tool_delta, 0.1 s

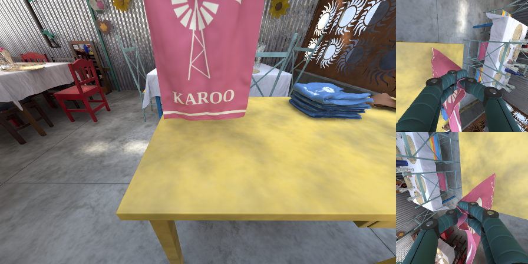R 118 -200 387, -7 82 57, -1 57 -82, 0, tips 0 -5 145, 12 2 147, -12 1 147. L -116 -193 387, 5 83 56, -1 -56 83, 0, tips 0 2 144, 12 2 145, -12 -4 147. Base. Head 0 35. Camera 1059, 0 57 82, 100 0 0

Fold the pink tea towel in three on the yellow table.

R501481514502502500500t500524485i500480488m500480488 L500519514498502500500t500478486i500516491m500522488 B500500500
